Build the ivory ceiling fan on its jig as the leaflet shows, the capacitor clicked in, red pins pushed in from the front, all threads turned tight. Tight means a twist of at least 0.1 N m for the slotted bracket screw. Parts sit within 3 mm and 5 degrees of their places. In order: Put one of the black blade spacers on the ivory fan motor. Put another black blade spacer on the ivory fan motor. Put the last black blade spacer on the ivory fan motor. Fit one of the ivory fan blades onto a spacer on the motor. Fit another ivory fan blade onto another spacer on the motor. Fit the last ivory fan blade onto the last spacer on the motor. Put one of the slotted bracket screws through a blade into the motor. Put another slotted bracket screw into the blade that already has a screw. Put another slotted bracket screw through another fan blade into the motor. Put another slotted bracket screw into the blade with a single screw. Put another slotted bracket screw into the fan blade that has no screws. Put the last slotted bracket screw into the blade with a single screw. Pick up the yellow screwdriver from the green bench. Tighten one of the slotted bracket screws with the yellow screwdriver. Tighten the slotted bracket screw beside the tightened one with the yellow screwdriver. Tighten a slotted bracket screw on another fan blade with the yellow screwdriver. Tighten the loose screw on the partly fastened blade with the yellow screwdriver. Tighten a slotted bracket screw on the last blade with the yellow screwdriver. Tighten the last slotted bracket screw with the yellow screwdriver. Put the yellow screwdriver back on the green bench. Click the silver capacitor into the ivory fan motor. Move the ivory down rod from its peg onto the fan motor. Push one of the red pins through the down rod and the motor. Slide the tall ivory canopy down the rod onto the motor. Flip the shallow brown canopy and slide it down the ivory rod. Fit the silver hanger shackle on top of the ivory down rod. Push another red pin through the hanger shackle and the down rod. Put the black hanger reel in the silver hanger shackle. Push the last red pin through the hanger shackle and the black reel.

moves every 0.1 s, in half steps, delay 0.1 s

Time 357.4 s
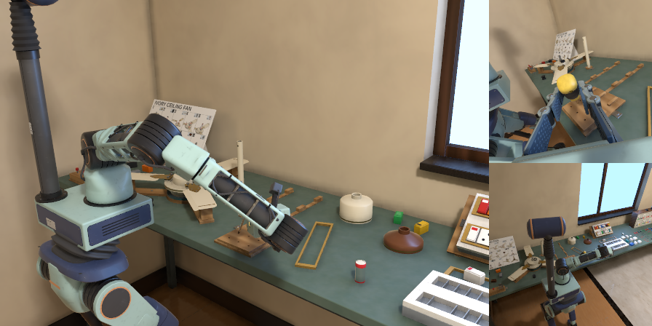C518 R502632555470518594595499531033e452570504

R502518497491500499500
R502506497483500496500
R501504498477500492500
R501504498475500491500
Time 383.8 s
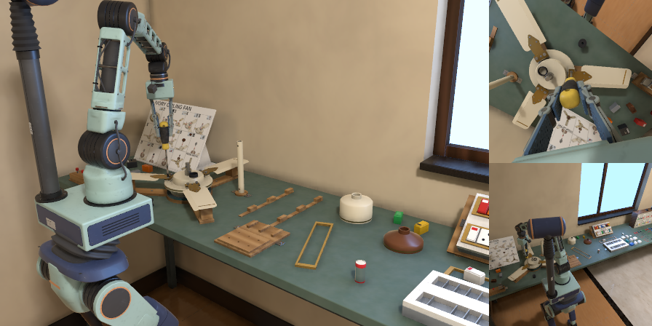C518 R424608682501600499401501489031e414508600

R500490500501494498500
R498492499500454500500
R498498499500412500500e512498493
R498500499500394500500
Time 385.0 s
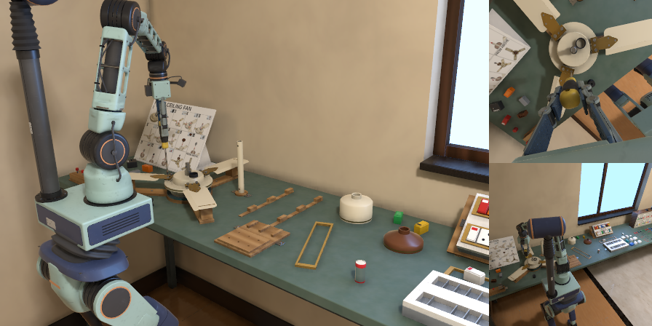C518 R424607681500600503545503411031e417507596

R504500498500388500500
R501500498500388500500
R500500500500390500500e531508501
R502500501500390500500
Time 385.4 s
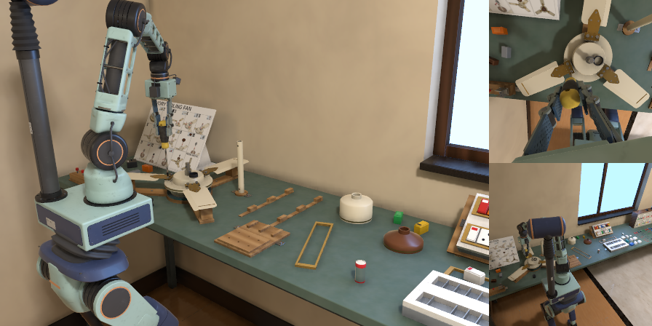C518 R424607680498600502599502485031e423508596

R504500501499390502500
R502498501499388502500
R502498501500390500500
R502500501501390498500e544516502
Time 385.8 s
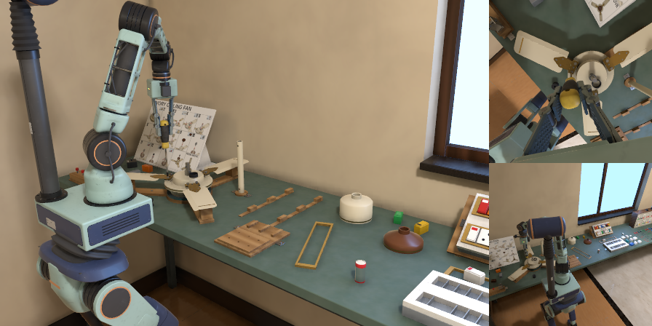C518 R425607680497600500577503564031e431511597

R501500503502390501500
R502500501500390500500
R501500503500390500500
R499500502500390500500
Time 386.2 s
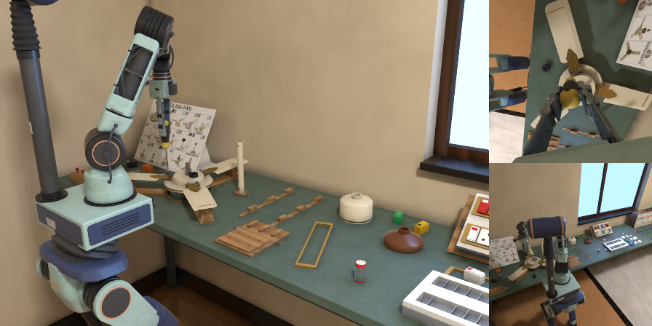C518 R425607681498600498504502600031e441516598

R499500502500390500500
R499500502500390500500e553538511
R499500502500388500500
R499500502500388500500
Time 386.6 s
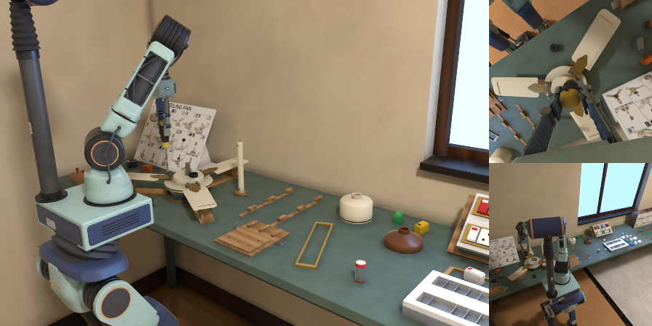C518 R425607681500600498427502569031e453524600

R497500501500390500500
R497500501500390500500
R497500501500398500500
R498504499500436500500
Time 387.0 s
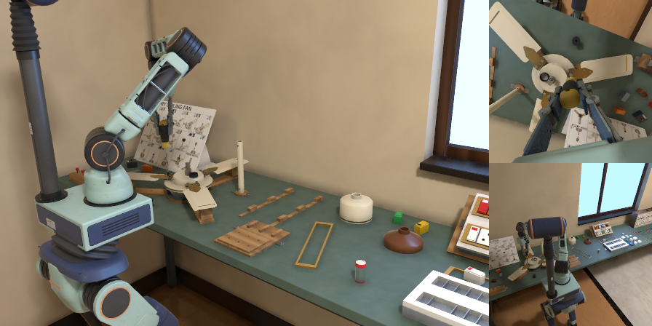C518 R424607681502600499400502494031e461532603

R498510499500478500500
hold
hold
R500498500
R499496497
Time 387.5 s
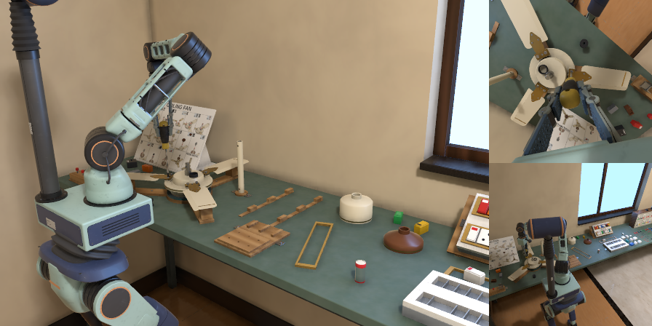C518 R424608681502600500401502484031e463533603

R499500497
R498504499
R500506500
hold
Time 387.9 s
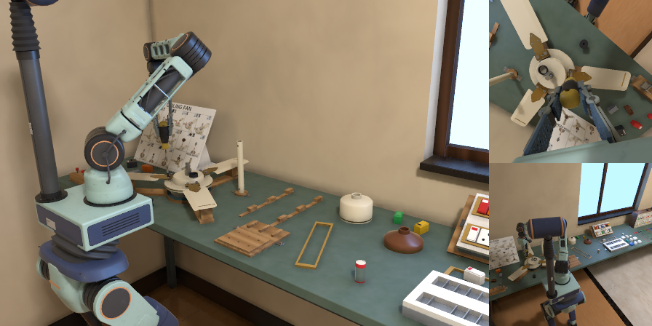C518 R424608681502600499401502484031e462533603

hold
R501498503
R501494503
R499492502
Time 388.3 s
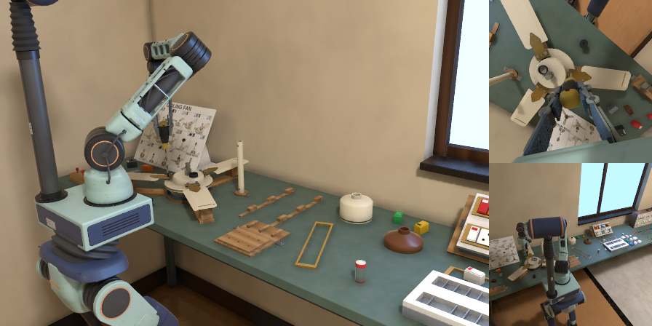C518 R424608681502600499401502484031e462533603

R498496499
R500504500
R500510500e508508505
R500508500e507508504
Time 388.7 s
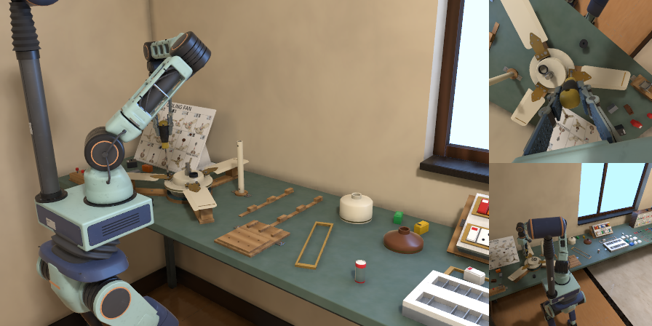C518 R424608681502600499401502484031e463534603

hold
hold
hold
R502500501500546500500
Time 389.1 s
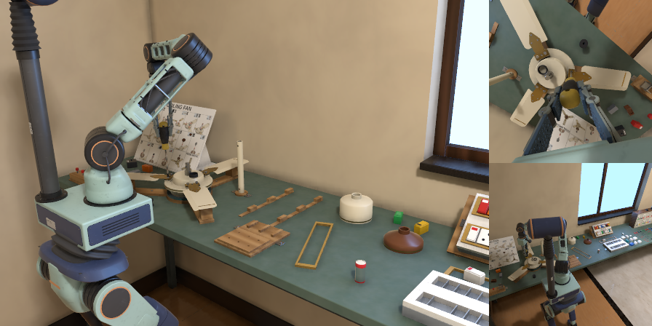C518 R424609681502600499401502484031e463534603

R503500499500594500500
R503500499500610500500
R501500498500610500500
R501500498498610499500
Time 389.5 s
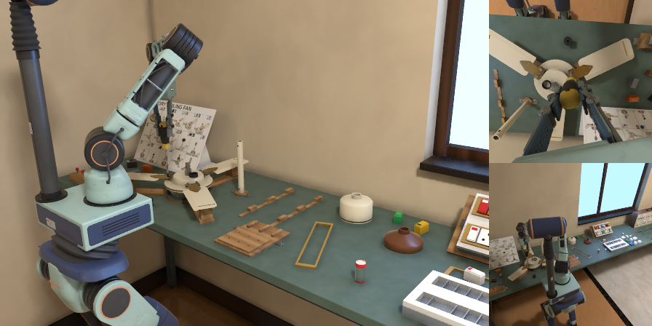C518 R425608681500600498418501557031e455525600

R501500498498612499500e455464492
R501500498498610499500
R501500498498610499500
R499500497498610499500
